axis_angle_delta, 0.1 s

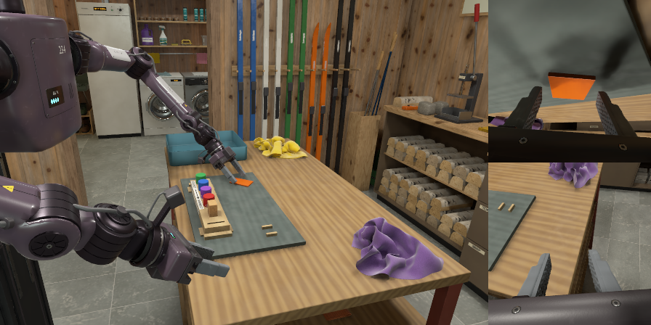R 485 -291 1034, 71 42 -57, 50 -86 0, 45. L 559 402 897, 61 -35 -71, 49 87 0, 66. Base. Camera 505 -786 1414, 6 93 -36, 100 -6 1

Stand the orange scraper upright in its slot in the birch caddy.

right position: 0.0 0.0 0.0
left position: 0.1 -0.1 -0.7; rotation: 0.51 -0.43 0.75 0.7; gripper: 2.6
base: 0.0 0.0 0.0
